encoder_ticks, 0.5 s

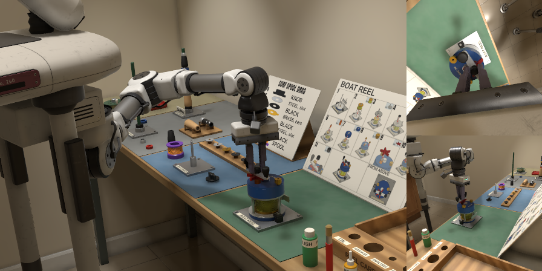R joints -36 99 77 118 76 97 35, 616 -171 147, 0 0 -100, -87 49 0, 18. Torso joints 595. Camera -443 -1269 744, 60 74 -31, 76 -65 -8
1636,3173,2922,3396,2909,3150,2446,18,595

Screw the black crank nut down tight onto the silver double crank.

1637,3177,2923,3393,2904,3159,3188,0,594
